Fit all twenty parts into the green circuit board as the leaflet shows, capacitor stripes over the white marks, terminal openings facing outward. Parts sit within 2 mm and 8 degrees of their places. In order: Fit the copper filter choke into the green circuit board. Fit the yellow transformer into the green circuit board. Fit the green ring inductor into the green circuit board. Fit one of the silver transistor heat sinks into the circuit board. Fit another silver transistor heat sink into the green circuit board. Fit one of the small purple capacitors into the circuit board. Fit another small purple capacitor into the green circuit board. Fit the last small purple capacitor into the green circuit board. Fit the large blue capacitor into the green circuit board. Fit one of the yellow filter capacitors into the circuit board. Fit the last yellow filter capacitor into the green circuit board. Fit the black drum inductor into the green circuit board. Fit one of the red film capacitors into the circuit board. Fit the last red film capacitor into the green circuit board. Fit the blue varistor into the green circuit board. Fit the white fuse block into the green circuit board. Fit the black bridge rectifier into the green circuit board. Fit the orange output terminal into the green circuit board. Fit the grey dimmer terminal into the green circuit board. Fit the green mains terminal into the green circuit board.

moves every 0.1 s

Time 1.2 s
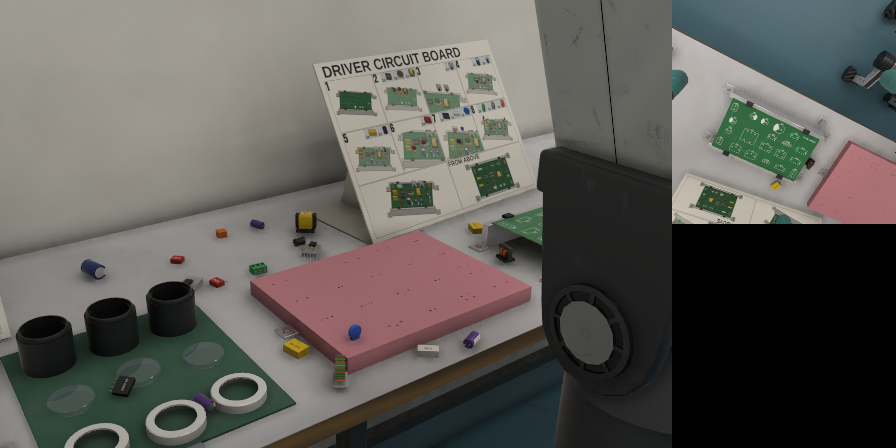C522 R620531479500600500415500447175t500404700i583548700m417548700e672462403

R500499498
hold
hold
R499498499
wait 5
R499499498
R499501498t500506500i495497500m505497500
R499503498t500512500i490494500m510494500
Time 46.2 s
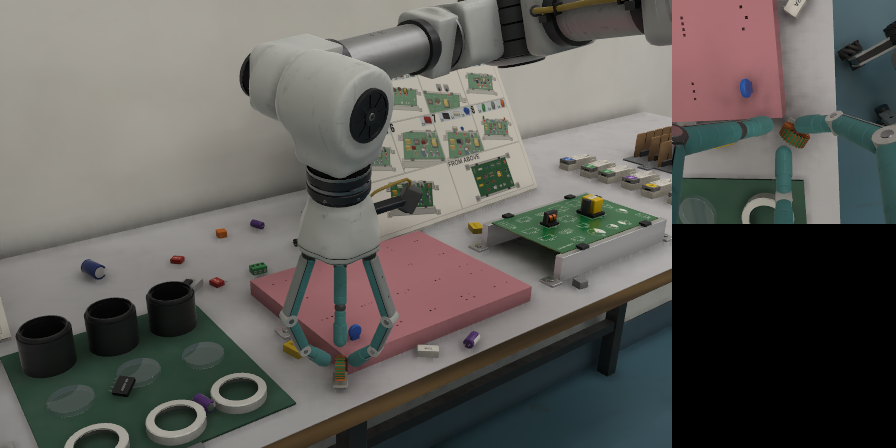C522 R500604415500598521499521402020t500484699i514508700m485508700e554523470

Rt500505500m505497500
R501500499t500505500i495497500m505497500
Rt500501500i498499499m502499499
Rt500504498i493496497m507497497
Rt500505498i491495496m509496496
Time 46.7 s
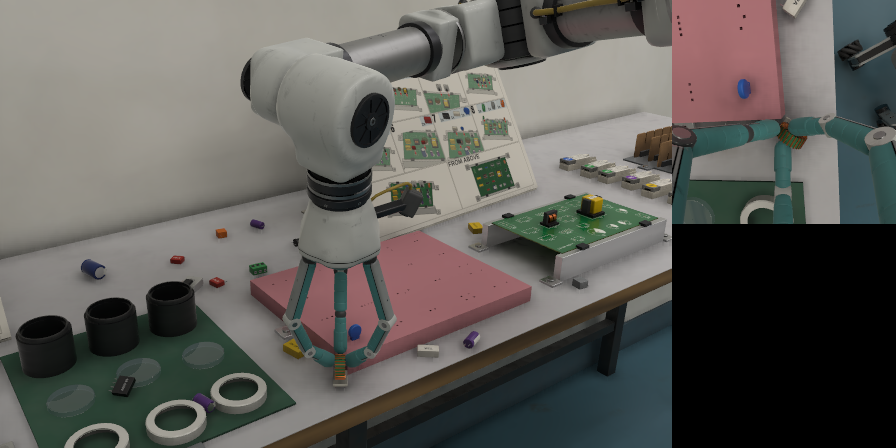C522 R501605415500598521499521402009t500490698i510505699m489505699e554523470

hold
Rm509497497
Rt500502499i491497497
hold
hold
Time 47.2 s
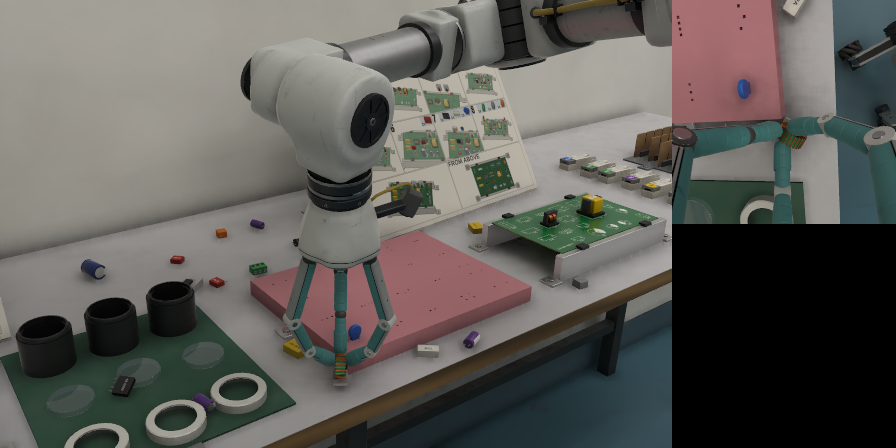C522 R501605415500598521499521402007t500491698i510504699m490504699e554523470

R500492499
R500483499
R501472499500499500500
R503466501500498500500
R510470509500493499500
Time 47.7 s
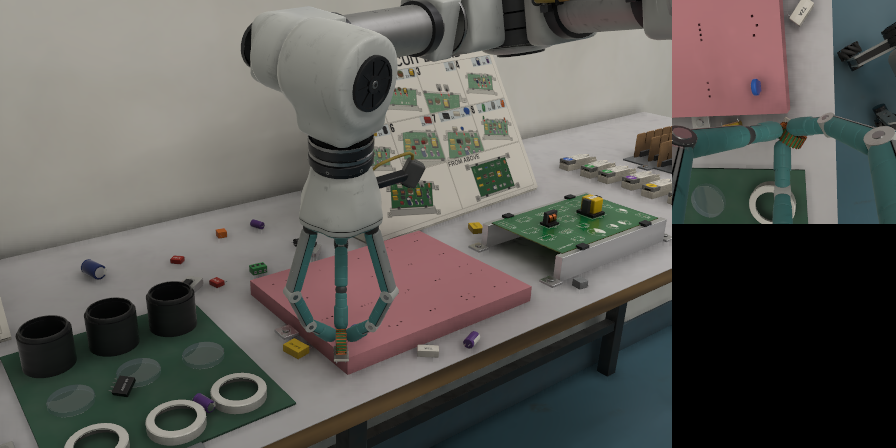C522 R501596415500598520500520402007t500491698i510504699m490504699e554520470

R518478519499487498500
R530487532497479497500
R540491543496473497500e585482520
R547493551496468497500i491498497e601481515
R550494553496465497500e608481506
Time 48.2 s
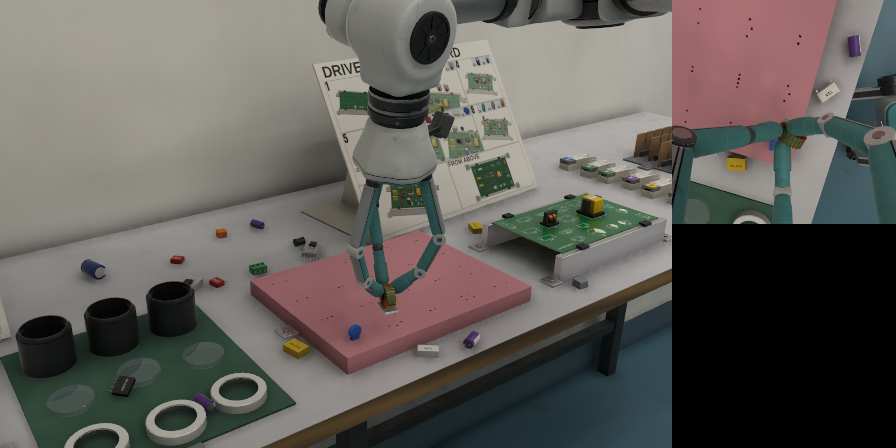C522 R513591429498599516531516406007t500491698i510504699m490504699e580513477

R550494554497463498500
R550494554497463498500
R551494554497463499500
R551494554498463499500
R551494554498462500500
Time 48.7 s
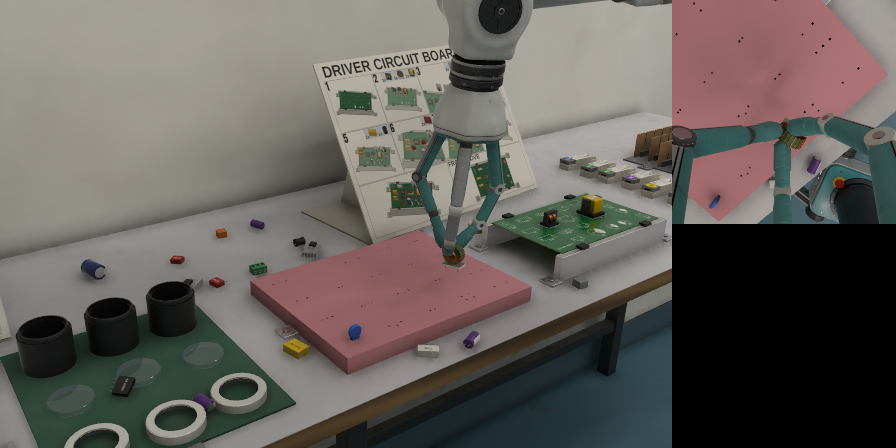C522 R537589455493599507579510440007t500491698i510504699m490504699e625506471

R551494554499462501500
R551494553499462502500e562491461
R552493553499463502500
R552493553499463503500
R553494553500463503500m510498497
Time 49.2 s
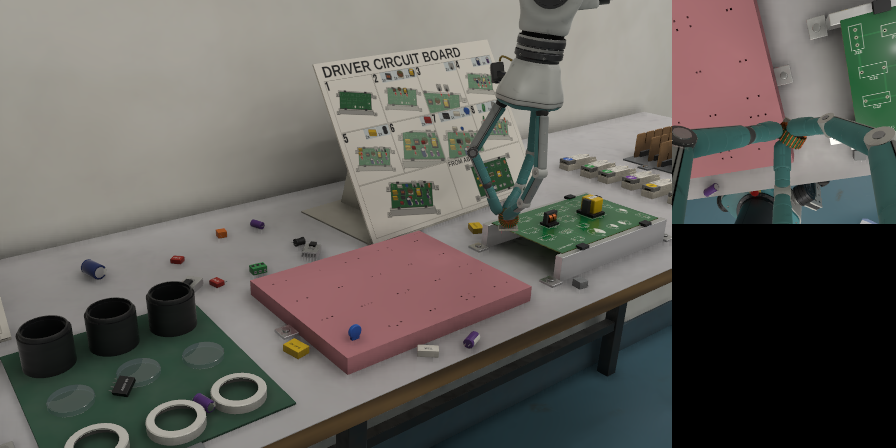C522 R559586479488599499599512490007t500491698i510504699m490504699e651502455

R553494552500462504500e527498475
R553494552501462504500e518500482
R551494550501464505500e513503487
R548495546501467505500i490497497e507503493
R541503538501472504500e501504499
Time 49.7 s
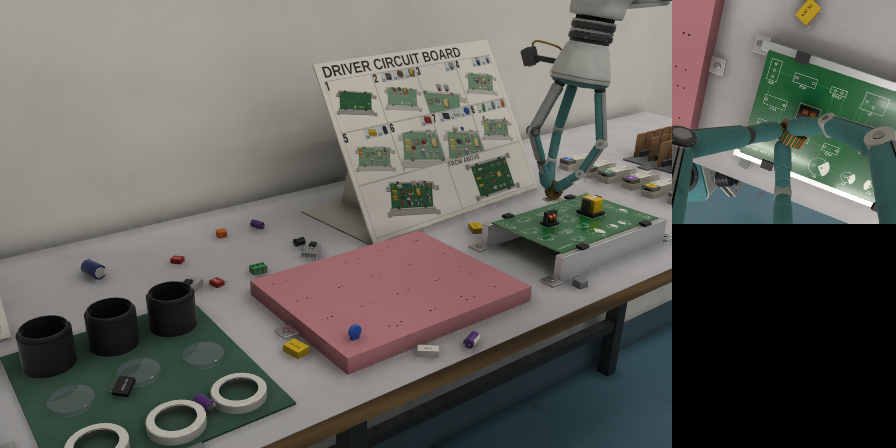C522 R579585499484598492591518537007t500492698i510504699m490504699e659502448

R533512530502478503500
R520520519502486502500
R511522509501492501500t500501500
R504515502
hold
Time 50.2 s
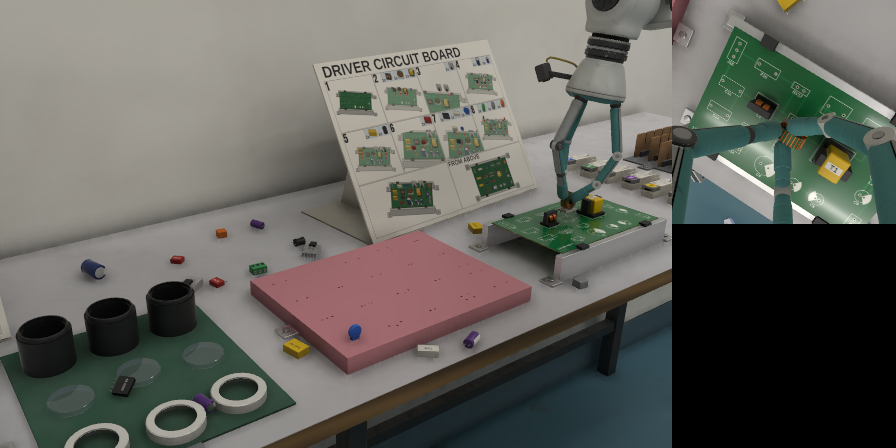C522 R588593507482598489580521556008t500491698i510504699m490504699e658503448

Ri490498497
Rt500502499
hold
hold
R500502499501501500500
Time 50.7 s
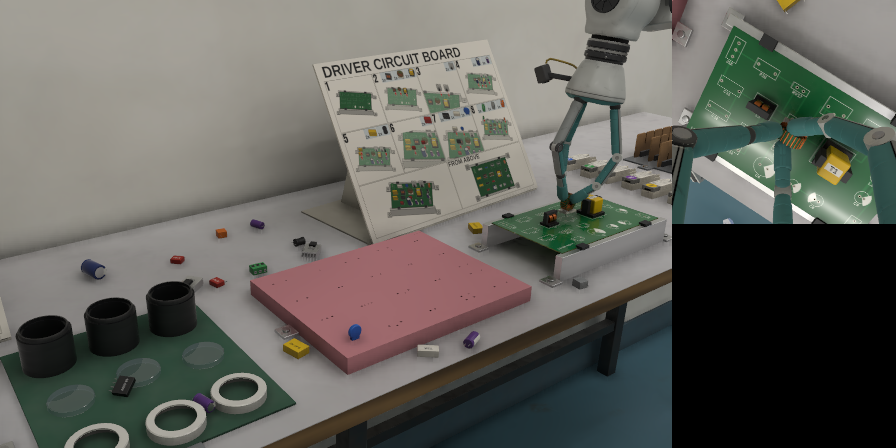C522 R588593507483598489580521556007t500492698i510504699m490504699e658503448

R501504499502502499500
R501504499502502499500t500501500
hold
hold
hold
R501500499
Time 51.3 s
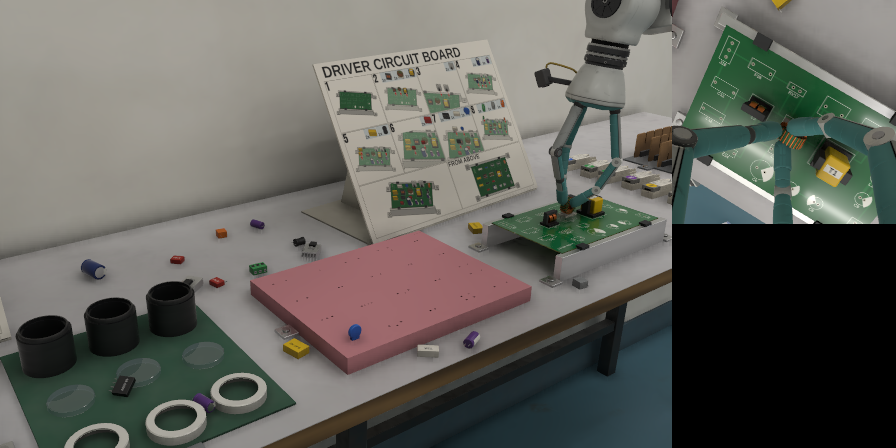C522 R588594508483598491582519555008t500491698i510504699m490504699e659503448

R501502499500500499500
hold
hold
hold
R500499498
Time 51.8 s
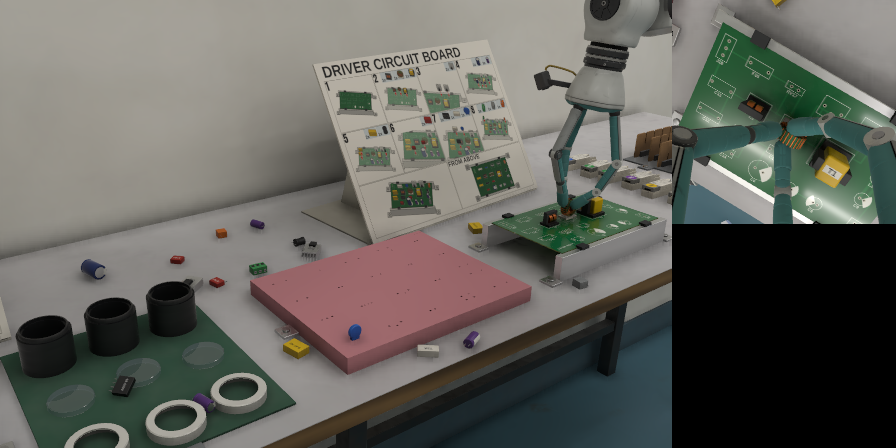C522 R589595508484598491582518554008t500491698i510504699m490504699e658502448

hold
hold
hold
R499500499
Ri493498498m507499498
R499500498t500501500i497499499m502499499
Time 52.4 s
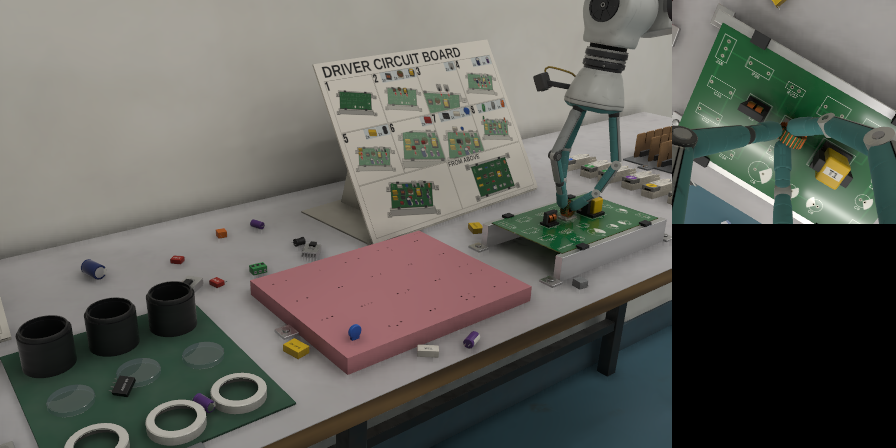C522 R588596508484598491582518555008t500491698i510504699m490505699e658503449

R499500498t500499500i501500500m499500500
R499499497t500498500i501501500m499501500
R499499498t500497500i502501500m499501500
Rt500497500i502501500m498502500
Rt500497500i503502500m497502500
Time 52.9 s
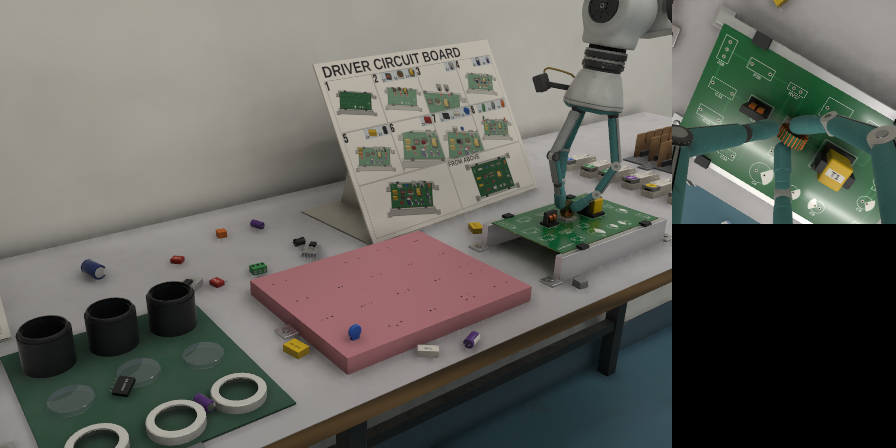C522 R588596508484598491582518555013t500488698i512505700m488506699e658502449

Rt500497500i503502500
Rt500497501i502502500m498502500
Rt500497501i501502500
hold
Ri500501500
Rt500499500
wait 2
R500491499
R500483498
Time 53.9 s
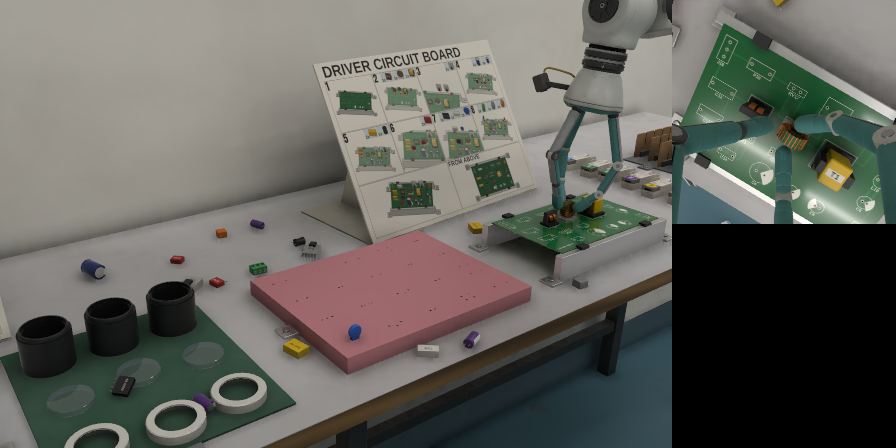C522 R588596508484598491582518555022t500483699i515509700m485508699e658502449

R497477498
R491478497500498499500t500497500i503502500m497502500e497501503
R479486496501496499500t500492500i507504500m493504500e492505509
R466495493502493499500m494504500
R451501490503490499500
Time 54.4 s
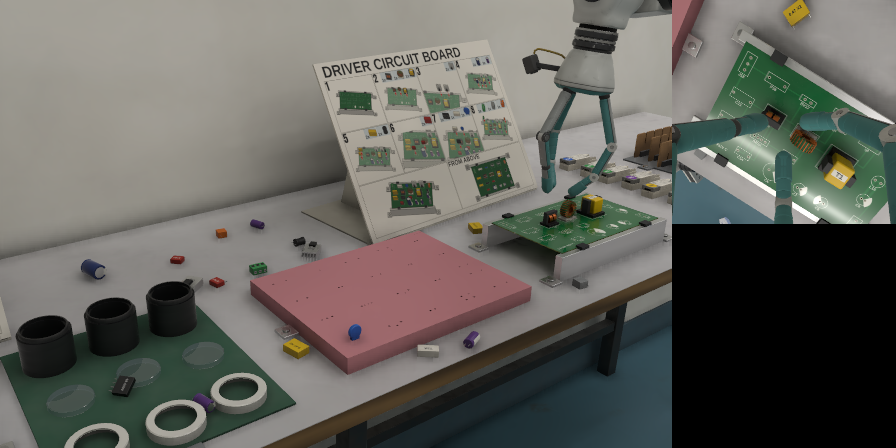C522 R582589507485599492580517558035t500476699i521512700m479512699e657503450

R440505488503487498500
R432507488504485498500
R428507488504484498500
R428507487504484498500
R428506487503484498500
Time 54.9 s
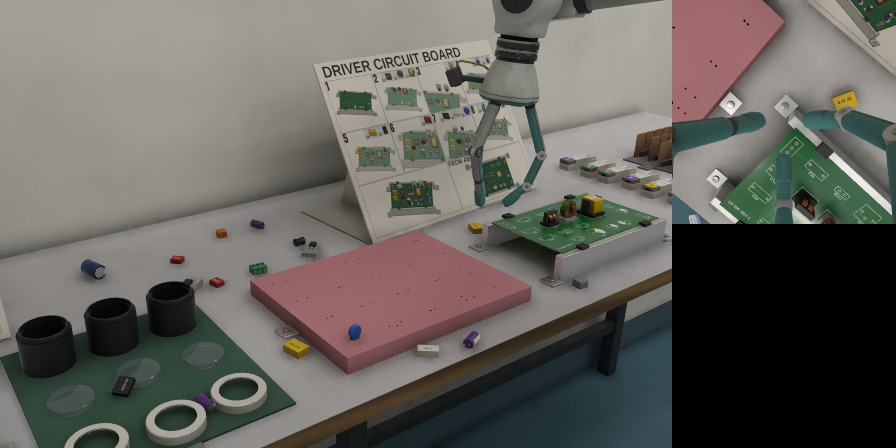C522 R554592502490599494566511575038t500475699i522513700m478512699e639504464

R429507487503485498500
R430507487503485498500
R430507487504484498500
R430506488503484498500
R430506488503484498500
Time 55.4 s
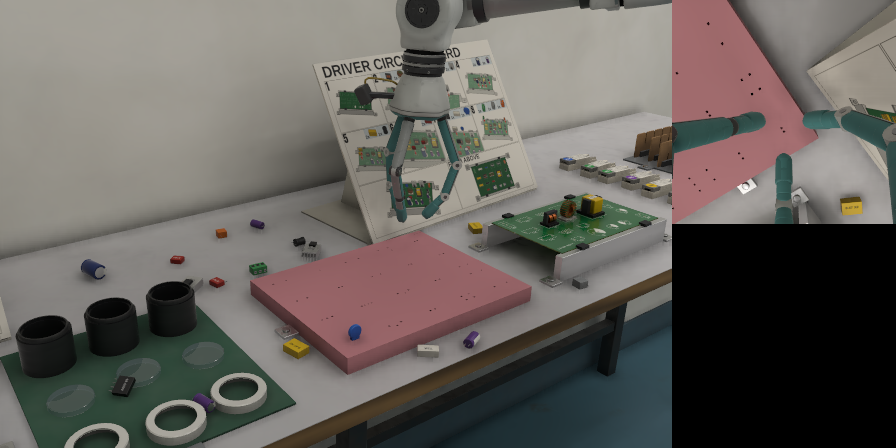C522 R527596498494600496548506587038t500475699i522513700m478512699e612508475

R430507488503485498500
R432507488503485498500
R436506489503486498500e434506502
R447508490502488498500e443505499
R459510493502491498500
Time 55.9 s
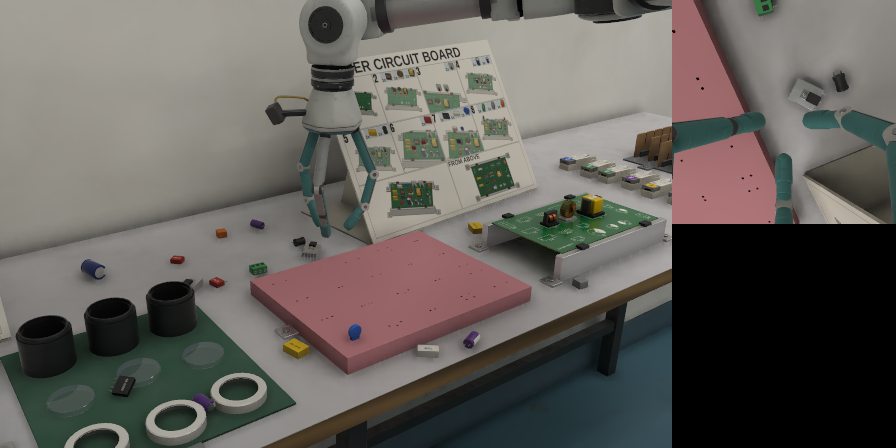C522 R495600493499600499526501596038t500475699i522513700m478512699e582511478

R475514495501494499500
R487516497
R496512498
hold
hold
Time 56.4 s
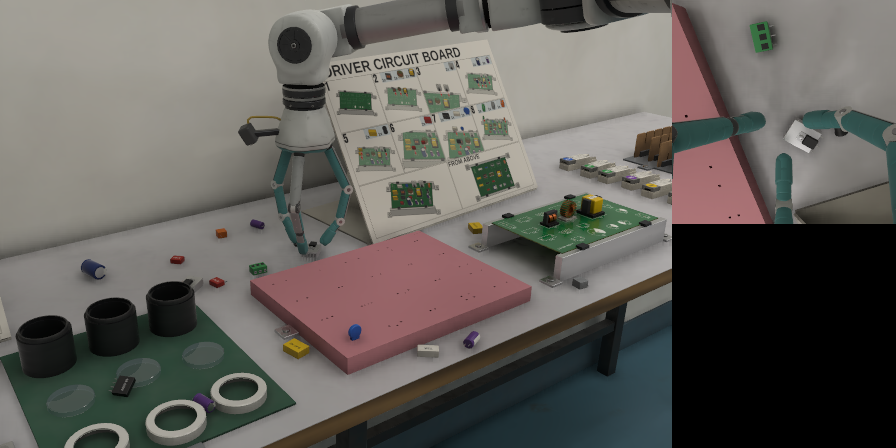C522 R488605492500600500521500598038t500475699i522513700m478512699e574513477

hold
hold
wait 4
R501505498
R501510498
R501513498
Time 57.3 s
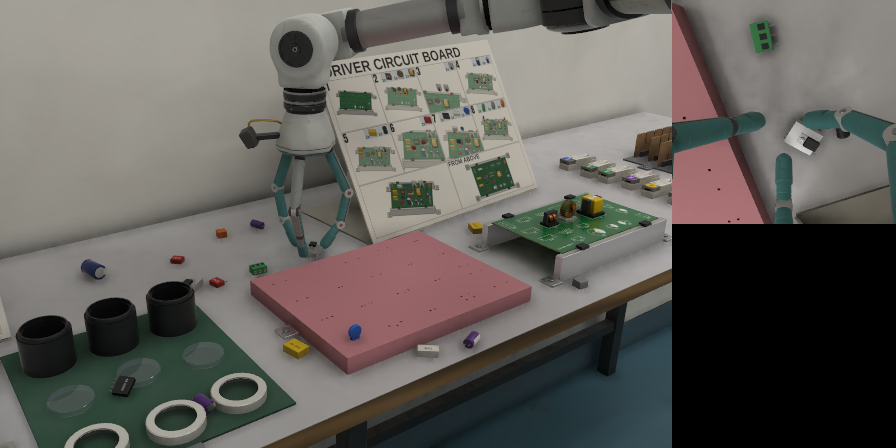C522 R488607492500600500521500598038t500475699i522513700m478512699e574514477

R500511499t500502500i497498500m502499500
Rt500504500i495497500m504498500
hold
Rt500504500i495497500m504498500
R501499498t500504500m504498500
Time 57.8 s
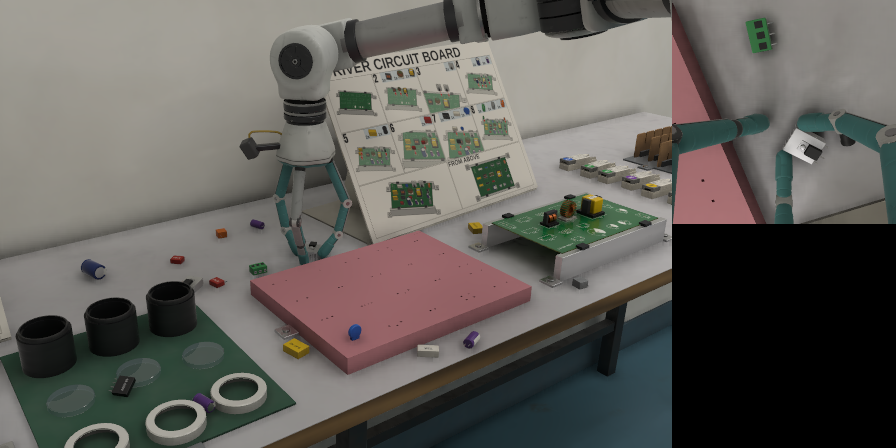C522 R488610492500600500521500598028t500479699i517510700m482510699e574515476

Rt500501500i497499499m502499499
Ri497499499m502499499
hold
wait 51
R500493499
R500488498501501500500
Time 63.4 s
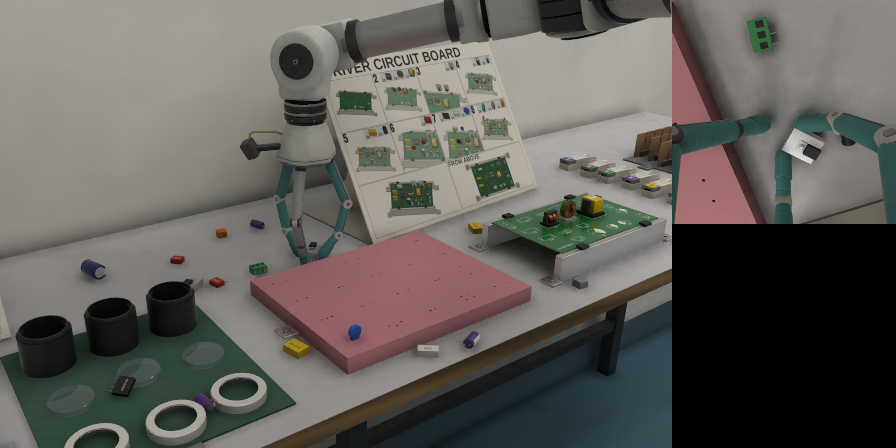C522 R488610492500600500521500598026t500480699i516509700m482510699e574515476

R497486495501506500500
R494488489500513500500
R487489482500525500500
R482490475500536500500
R478490470500544500500
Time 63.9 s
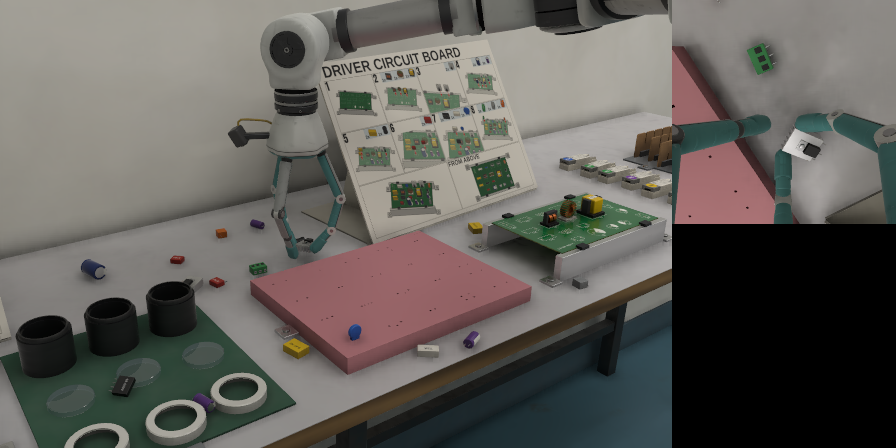C522 R485606487500600500545500589026t500480699i516509700m482510699e571514476

R478490468500548500500
R477490467500550500500e479498495
R478489468500551500500e478496495
R478489468500551500500
R479489469500550500500
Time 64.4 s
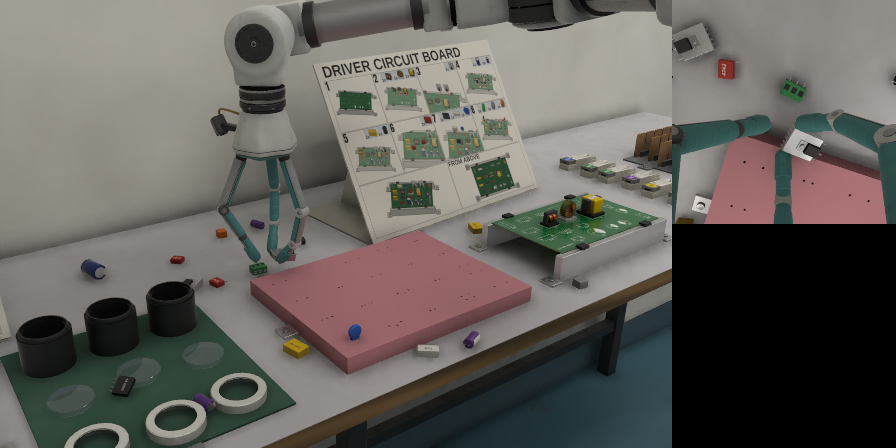C522 R475602474500600500594500535026t500480699i516509700m482510699e562512474

R482491473500545500500
R485493477500537500500
R491499484500526500500
R494504489500516500500
R498506494500508500500
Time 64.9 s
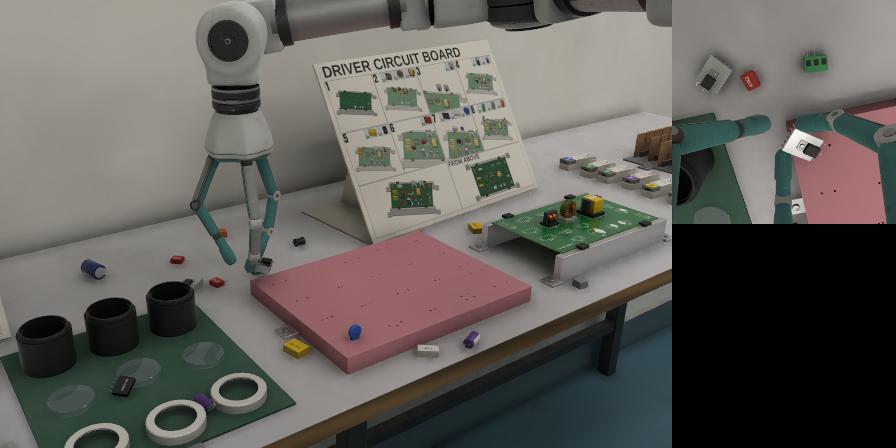C522 R469600465500600500599500485026t500480699i516509700m482510699e556513472

hold
hold
hold
hold
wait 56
R499501499500500496500
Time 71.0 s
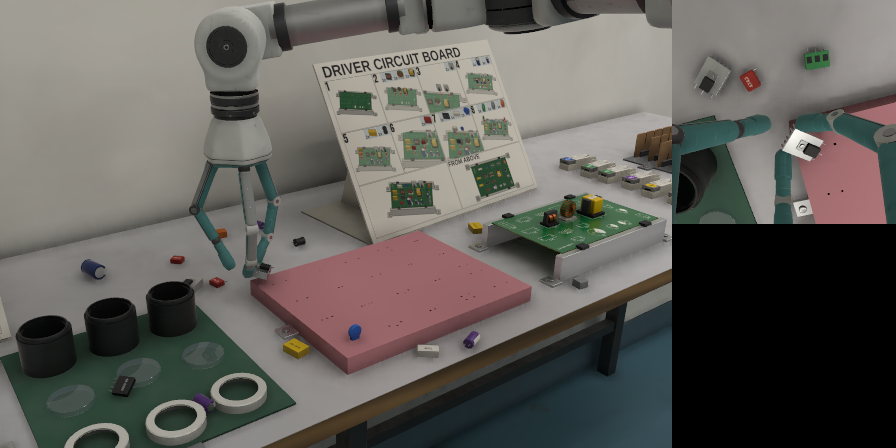C522 R468602465500600500598500482026t500480699i516509700m482510699e556513472

R498504499499500491500
R496508499498500488500
R496510499498500487500
R498509499498500490500
R500507499
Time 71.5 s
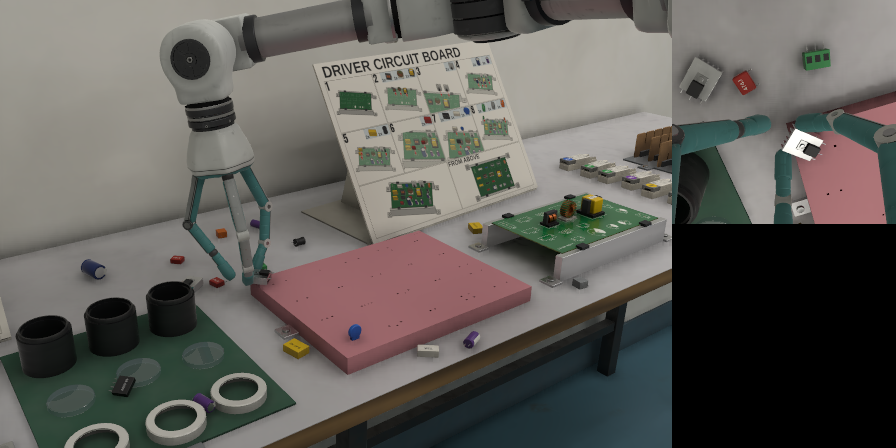C522 R468605465516599497597484482026t500480699i516509700m482510699e545515467

R501504499
R501501499
R500494499
R500487500501501500500
R501484501502503502500
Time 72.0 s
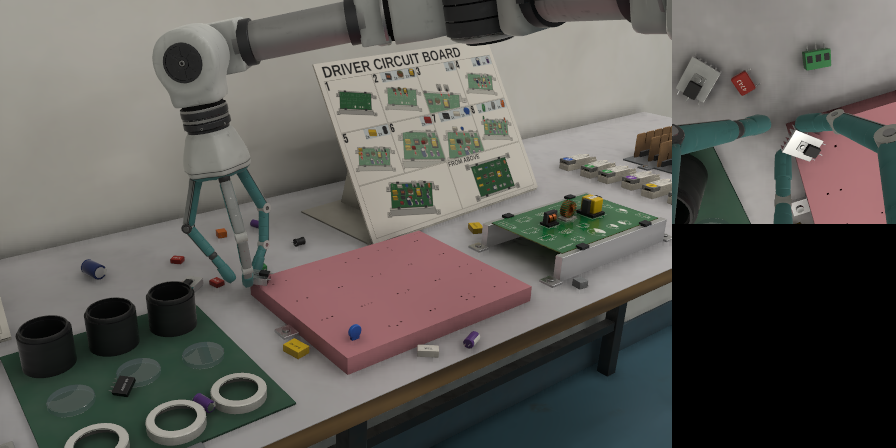C522 R468605465517598497597482483026t500480699i516509700m482509699e543515466

R504484504504506504500
R509489510509514508500
R514493517513522512500
R520496524516530518500
R523496527517535522500
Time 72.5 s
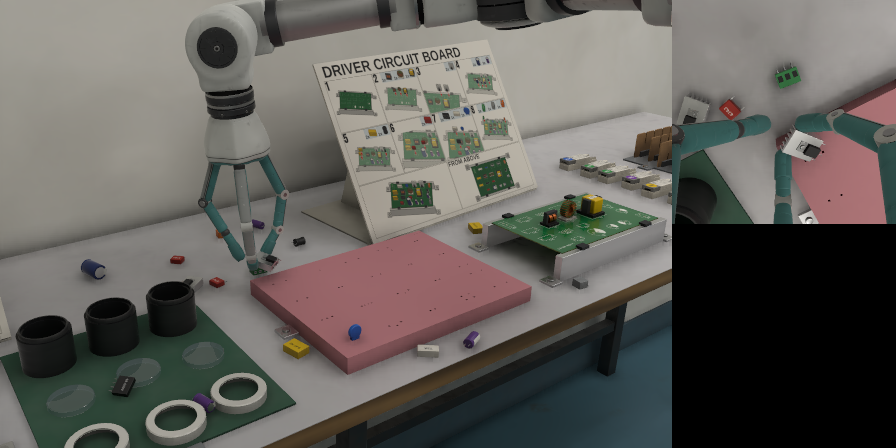C522 R471601472504600508591500458026t500480699i516509700m482509699e556511472

R524496528516537526500e561493517
R522497526513535526500e555496512
R518498520509528522500e545498508
R512500513506519516500
R508504505503511509500
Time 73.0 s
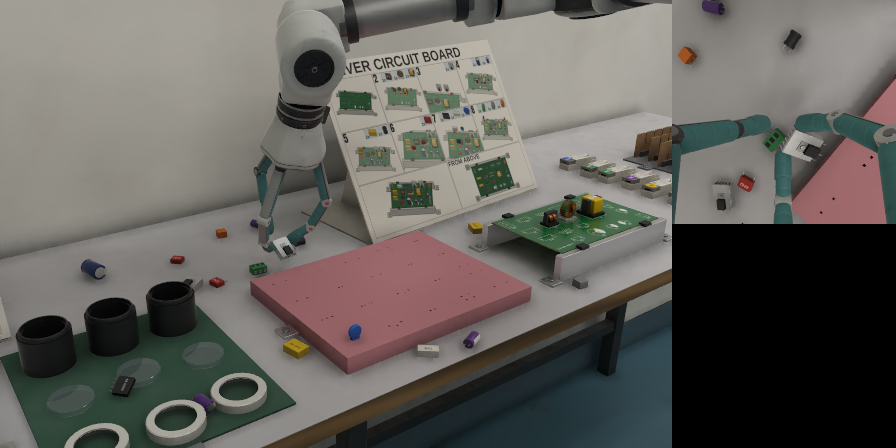C522 R478600483481594529559535427026t500480699i516509700m482509699e578509477

R504508500
R503512496
R503512495
R502506495496500497500
R502498497491500493500
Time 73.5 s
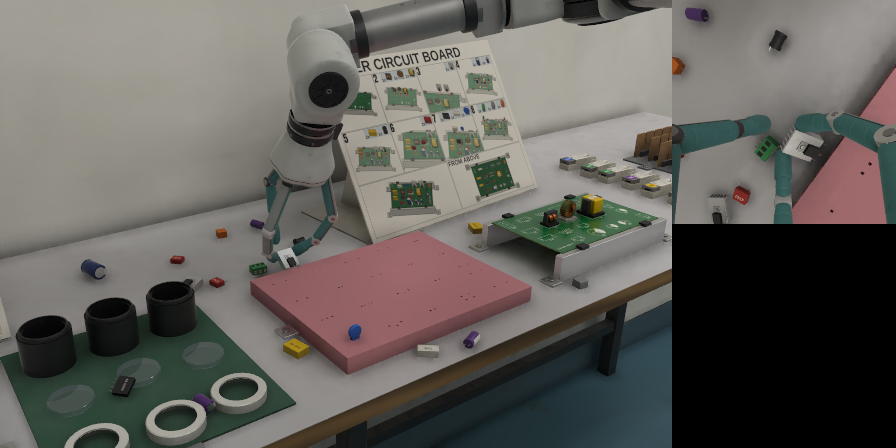C522 R480605484478593531553538424026t500480699i516509700m482509699e579511477

R501493498485500490500
R500491498482500487500
R501490499480500486500
R500491498479500486500
R501492498479500486500
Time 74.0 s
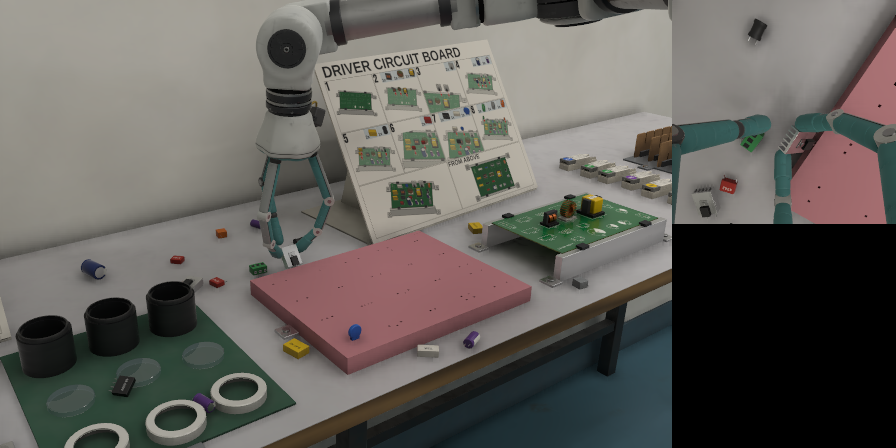C522 R481602482497600506557507418026t500480699i516508700m482509699e571512476

R501494496479500486500
R501495496481500488500
R501497496485500490500
R502498497491500494500
R501497497
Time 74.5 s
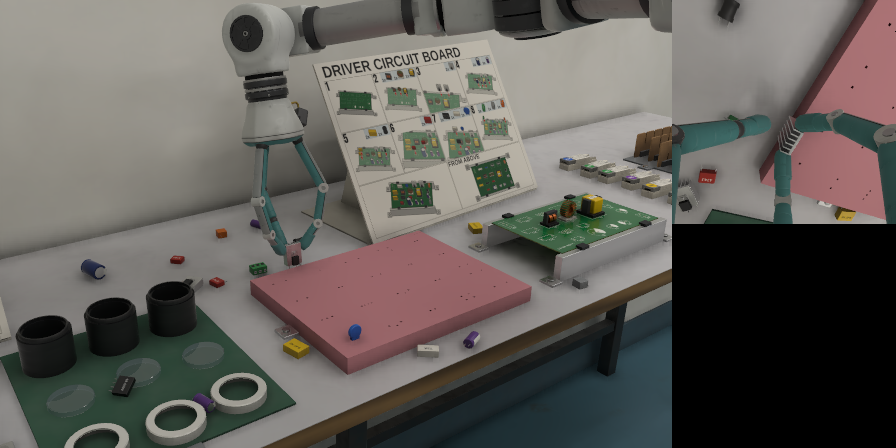C522 R482601479514597480555476420026t500480699i516508700m482509699e559515473

R499492501499500499500
R497485503
R498478504
R502474503
R511477505
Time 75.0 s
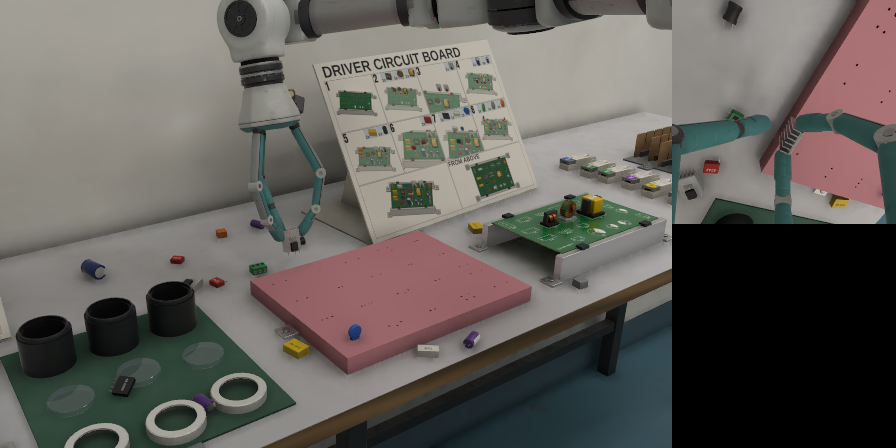C522 R482595481515597479555474420026t500480699i516508700m482509699e558513473

R522484507501500501500
R537492513502500502500
R551496518503500503500
R561497522503500503500
R566498524503500503500e566493507
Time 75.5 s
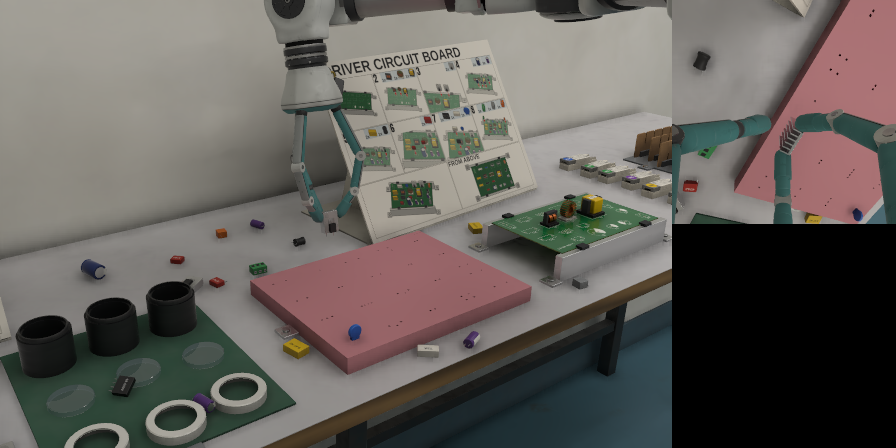C522 R498591487512598482556479420026t500480699i516508700m482509699e576510477

R567498524504500502500
R568498524504500502500
R568498523504500502500
R569498524503500503500
R569497523503500503500
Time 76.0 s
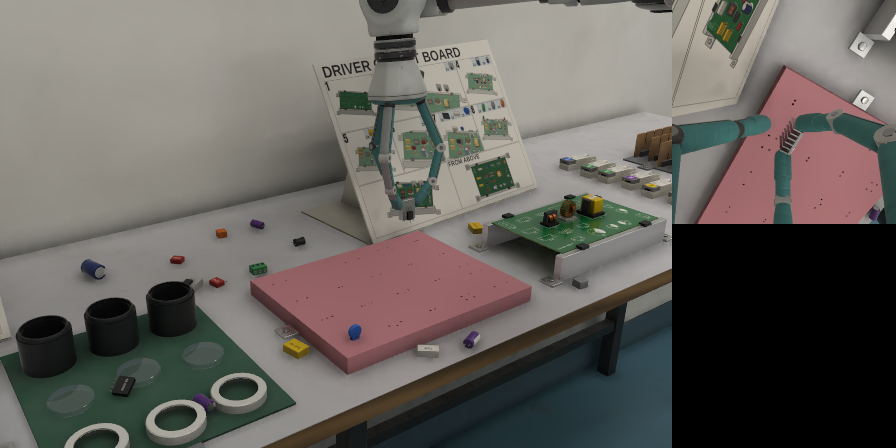C522 R527591499507599487556486419026t500480699i516508700m482509699e605508477

R569498523503500503500
R568497523504500503500
R568497524504500503500
R568497523504500503500
R569498523504500502500
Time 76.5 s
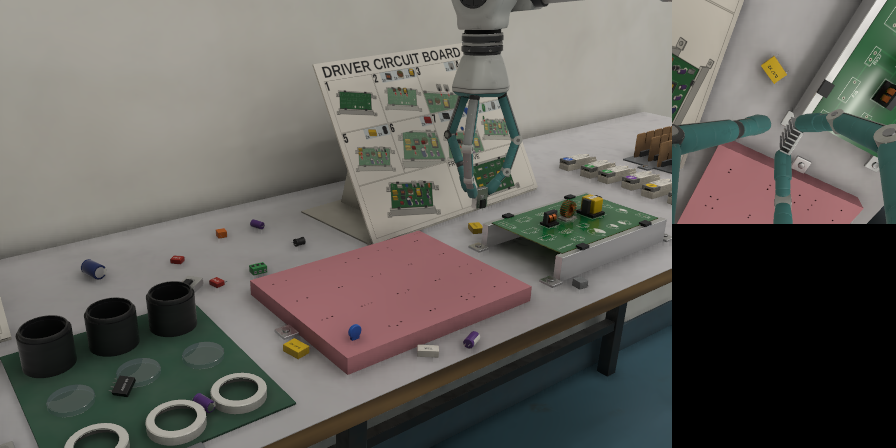C522 R557591510502600493557493418026t500480699i516508700m482509699e631506469

R568498523504500502500
R566498522504500503500e538497477
R558498519e531499479
R548499515502501502500e522500484
R531503510502500501500e512500491
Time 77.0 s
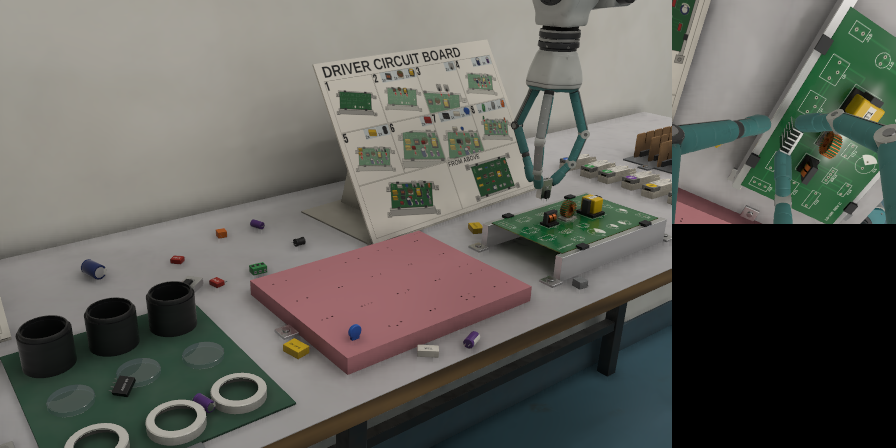C522 R581591520498600497557499418026t500480699i516508700m482509699e647504459

R518507505e506502496
R508506501e501502499
Re499502501
hold
hold
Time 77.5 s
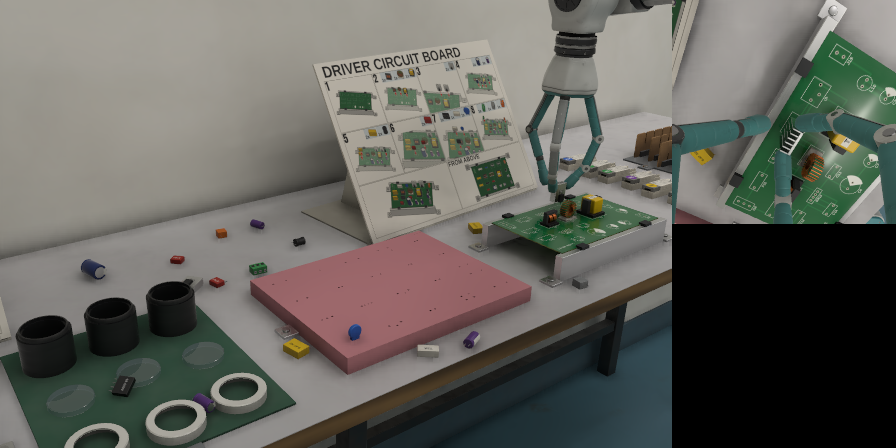C522 R588593522498600498557500418026t500480699i516508700m482509699e649505457

hold
hold
hold
hold
R499498498
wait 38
R500502498500501498500t500501499i496499498m504499499
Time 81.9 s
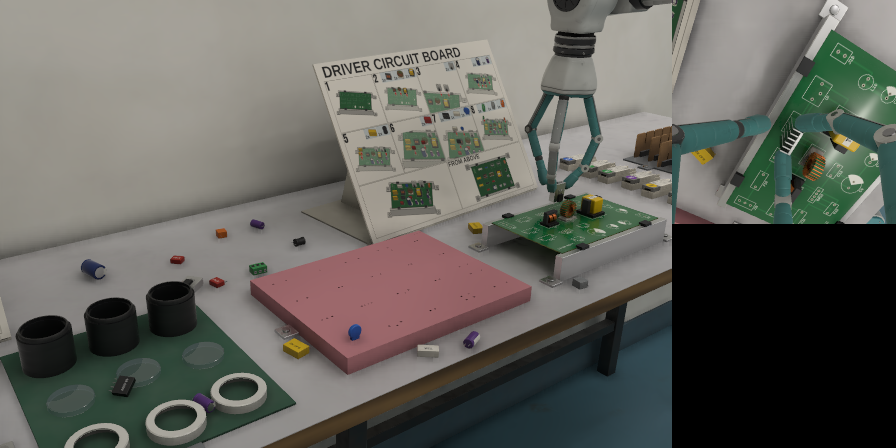C522 R588593522498600499557500418026t500480699i516508700m482509699e649505457

R500504498500502496500t500502499i494498498m506498499
R500504498500502496500t500502499
hold
Rt500501500m506498498
hold
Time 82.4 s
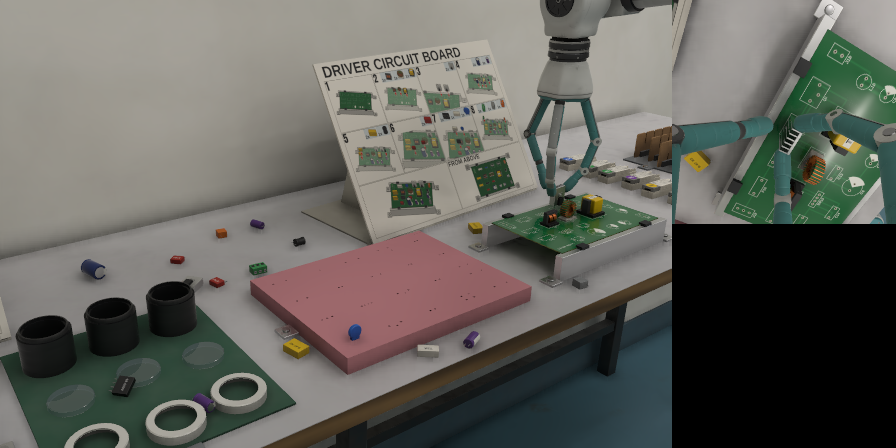C522 R588595522502600498555498417024t500482698i516507699m482508699e647505458

hold
hold
R500498498499500500500
R500499498498499501500
hold
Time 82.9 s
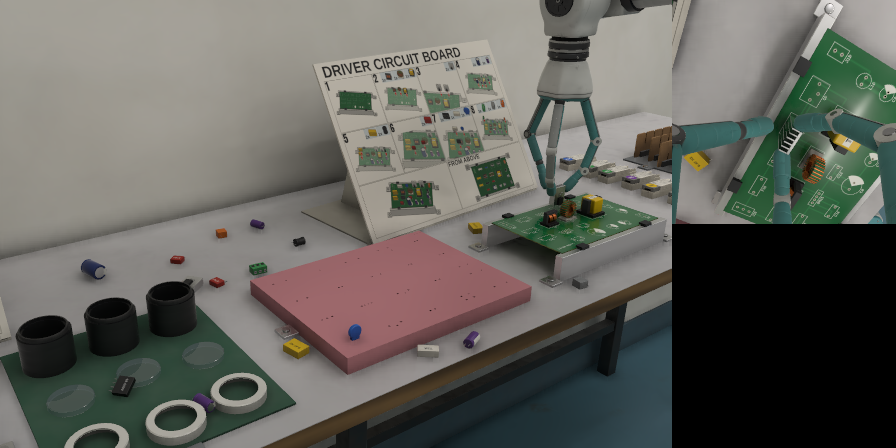C522 R588595522502600497556497417023t500483698i516507699m483508699e647505459

R501499498
hold
hold
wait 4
R501498499
hold
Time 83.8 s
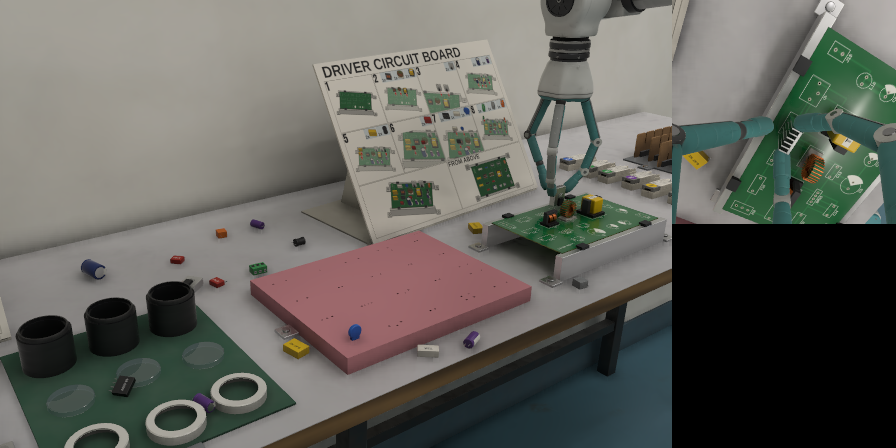C522 R588595522501600497556497417023t500483698i516507699m483508699e647505459

hold
hold
R501500497
R501502497
R501502497500499499500
hold
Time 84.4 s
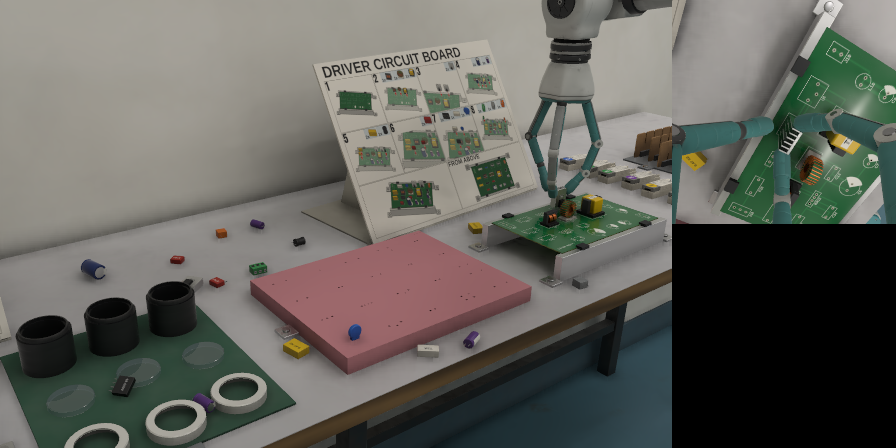C522 R588595522501600497556496417023t500483698i516507699m483508699e647505459

hold
hold
R500500499
R500501499m505499499
R499501500t500499500i496500499m504500499
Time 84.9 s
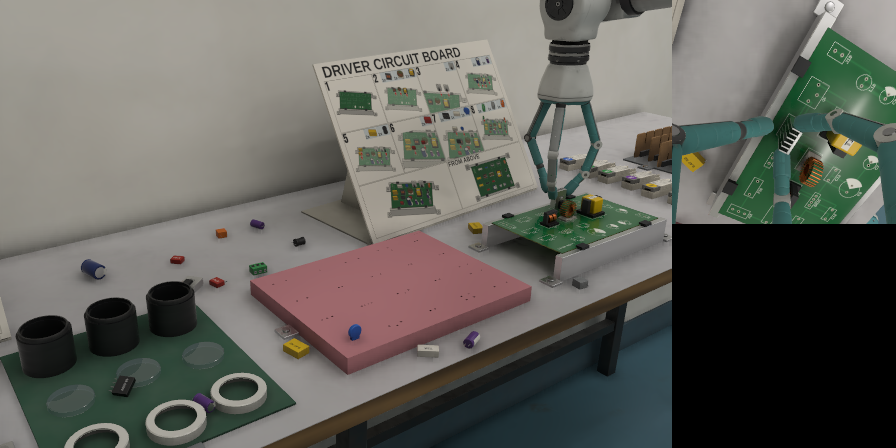C522 R588596522502600497557496418023t500483698i516507699m483508699e646505459

Rt500496501i501502500m500502500
Rt500493501i505505500m496505500
Rt500494501
Ri504504501m496503501
Ri502501501m499501501
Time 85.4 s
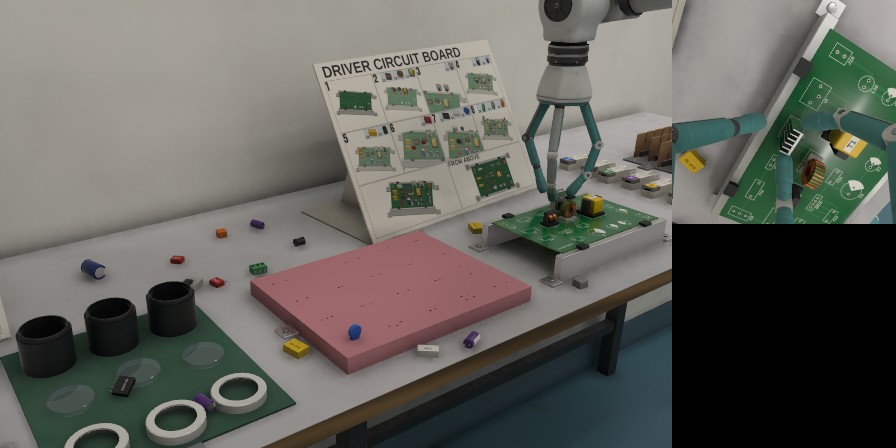C522 R588596522502600497557496418035t500476699i520512699m479512699e646505459

hold
R500498499
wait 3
R500490498
R500482498
R496477497501501500500
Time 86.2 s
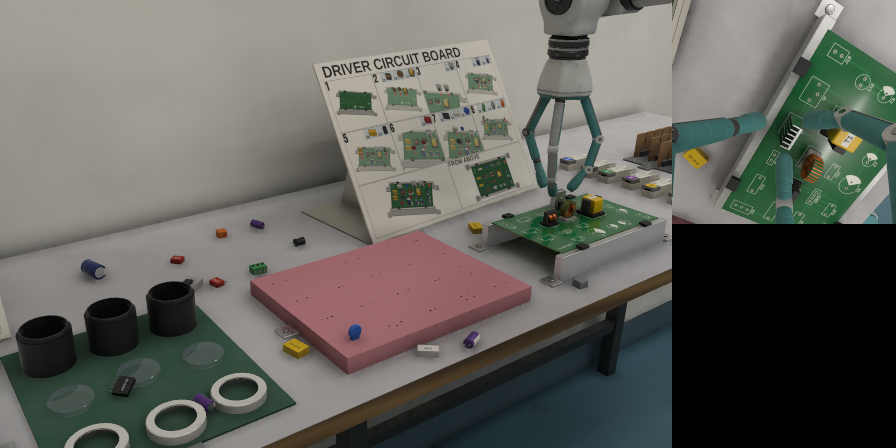C522 R588593522502600497557496418037t500476699i522513700m479513700e646504459

R490478495501502500500
R478486491500504500500
R464494486500506500500
R449501481500509500500
R438503477501511500500
